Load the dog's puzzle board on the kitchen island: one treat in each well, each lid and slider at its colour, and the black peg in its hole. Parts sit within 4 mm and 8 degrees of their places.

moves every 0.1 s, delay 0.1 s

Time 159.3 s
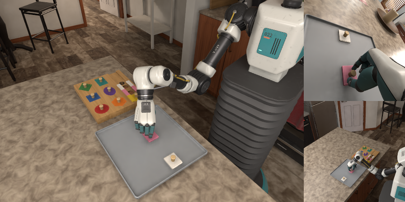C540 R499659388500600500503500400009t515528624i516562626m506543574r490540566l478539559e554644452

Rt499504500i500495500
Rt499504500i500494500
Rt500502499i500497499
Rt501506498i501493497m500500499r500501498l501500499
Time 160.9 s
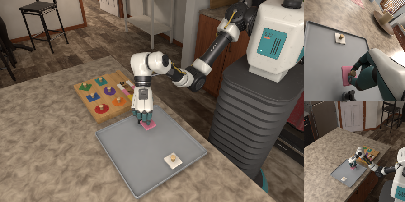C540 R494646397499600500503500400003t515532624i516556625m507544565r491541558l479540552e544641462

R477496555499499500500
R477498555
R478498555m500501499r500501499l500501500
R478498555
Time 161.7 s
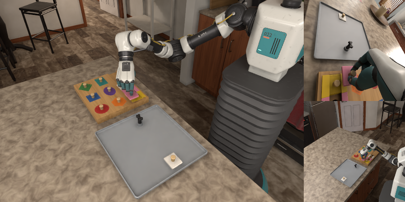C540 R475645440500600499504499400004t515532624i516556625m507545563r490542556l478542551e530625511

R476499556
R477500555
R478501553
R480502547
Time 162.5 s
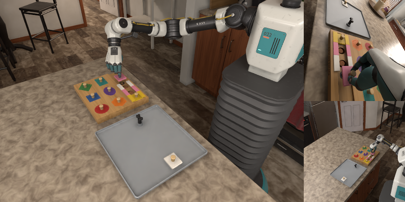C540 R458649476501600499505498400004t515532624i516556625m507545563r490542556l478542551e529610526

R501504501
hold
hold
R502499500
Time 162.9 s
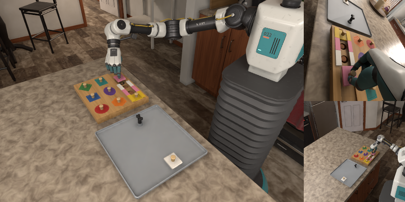C540 R458651477501600499505499400004t515532624i516556625m507545563r490542556l478542551e529611525

hold
hold
R501500500499500500500
R501503501
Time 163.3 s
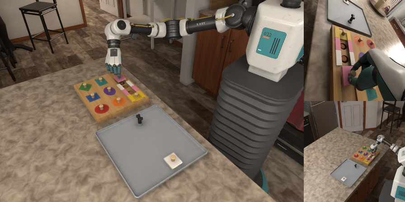C540 R458651477501600499505499400004t515532624i516556625m507545563r490542556l478542551e529611525

R501505500499501500500
R502505500
R502505499
R502505500
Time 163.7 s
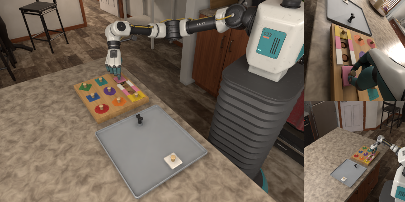C540 R458653478501600498504498400004t515532624i516556625m507545563r490542556l478542551e530612525

R502503499
R502501500
hold
hold
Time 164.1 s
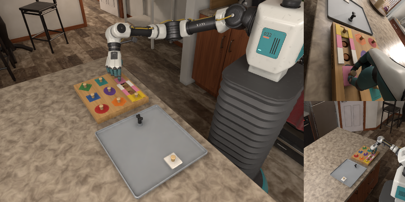C540 R458655477501600498504498400004t515532624i516556625m507545563r490542556l478542551e530612525

hold
Rt501506499i501495499
R501497500t501500500i500499500
R502496500t500498500i500502500
R501496499t500496500i500504500
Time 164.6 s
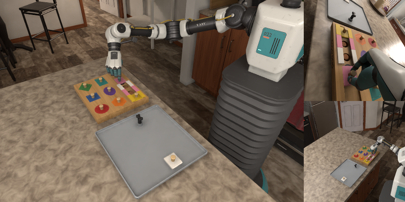C540 R458655478501600498504498400006t516531624i516558626m507545563r490542556l478542551e530612525

R500496498501500501500t500492500i499510500m500500502r500499502l500499501
R497495497502500501500i499510500m500498507l500500503
R497495496t500497500m500499504r500499506l500499503
R498496494i499502500m500499506r500499504l501498506
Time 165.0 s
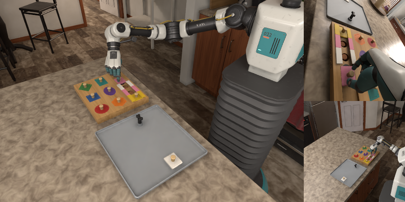C540 R457654477500600499504499400017t515524624i515568626m507544568r490541559l478541553e529613523

R504498489t500502500m500500505
R511498484r500500502l500500503
R519498475m500500503r500500502l500500502
R524498467r500500502
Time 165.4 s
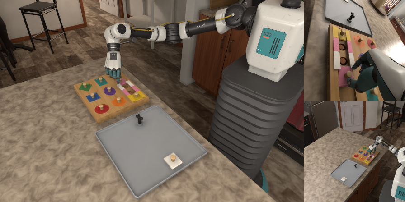C540 R461654469500600500504500400015t515525624i515568626m507544573r490540563l478540558e530615523

R527498463m499500501r500500502
R527498462r500500502
R523498468r500500502
R517499476m500500501
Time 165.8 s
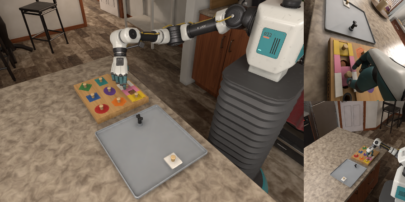C540 R469653457500600500504500400015t516526624i515568626m506544574r490540565l478540559e532619523

R511499485
R508498490
Rl500499501
hold
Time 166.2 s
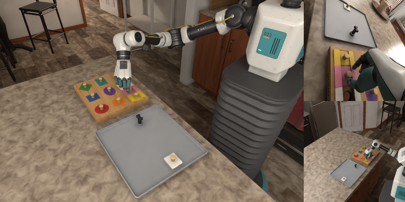C540 R472653452500600500504500400015t515526624i515568626m506543574r490540566l478539559e532621521

hold
R501492500t499495500i500505500
R501486499t499492500i500508500
R507484488500499500500t500492500
R514487474500498500500
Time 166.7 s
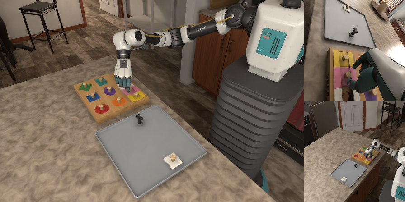C540 R473650451500600499504499400025t515519624i515575626m506544574r490540566l478539560e532621521

R521491459500498500500
R525494451500498500500
R527496447500497500500
R528497445500497500500
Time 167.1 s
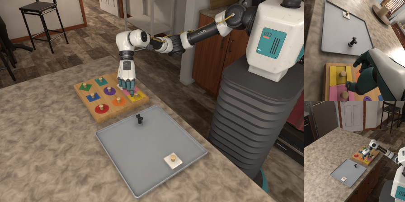C540 R482648434500600499507499400028t515517624i515576626m506544574r490540566l478539560e533632504

R527497446501497501500
R528498446
R527498447500497500500
R528498447
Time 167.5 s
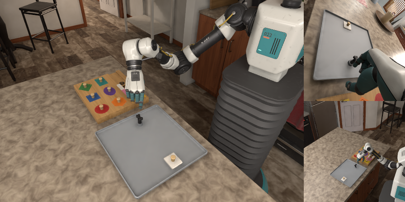C540 R492648413500600500511500401028t515517624i515576626m506544574r490540566l478539560e539641478

R527498448500497500500
R528498448500497501500
R528498447500497501500
R528498446500497500500
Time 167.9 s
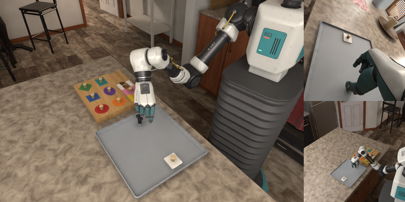C540 R501647395500600500514500401028t515517624i515576626m506544574r490540566l478539560e550642454

R527499446
R527500447500498500500
R526501450500498501500
R525502453499497501500
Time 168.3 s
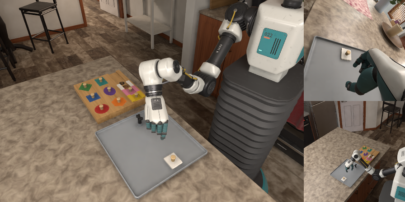C540 R511648374501600500517500402028t515517624i515576626m506544574r490540566l478539560e561637436

R521504461
R516506471
R510508483500499500500
R506508491
